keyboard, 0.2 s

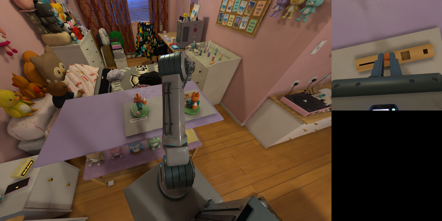R 129 526 789, -7 91 42, 98 0 18, 12. Camera 681, 0 73 68, 100 0 0

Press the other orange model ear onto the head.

> a43 r14 s18 q2 x12
